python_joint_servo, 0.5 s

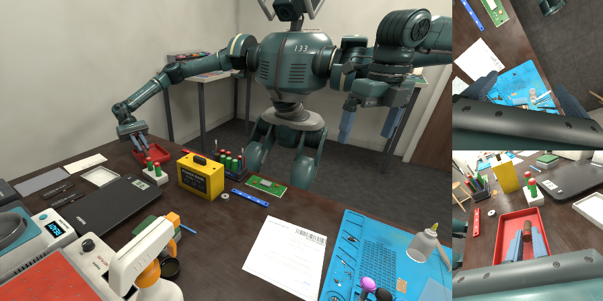R joints 64 60 -88 54 -22 72 -108, 522 -359 39, 22 85 -48, 97 -26 0, 17. L joints 127 67 -115 111 -74 94 -89, 401 323 231, 0 -1 -100, -76 65 -1, 110. Torso joints 310. Base. Camera 950 316 436, -72 -49 -48, -57 82 0
right.servo_j([1.115, 1.046, -1.532, 0.949, -0.387, 1.250, -1.882])
right.gripper.move(0.017)
left.servo_j([2.217, 1.174, -2.002, 1.940, -1.286, 1.640, -1.558])
left.gripper.move(0.110)
torso.move(0.310)
base.move(0.000, 0.000, 0.000)

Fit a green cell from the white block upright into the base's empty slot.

right.servo_j([1.119, 1.050, -1.532, 0.955, -0.389, 1.250, -1.876])
right.gripper.move(0.028)
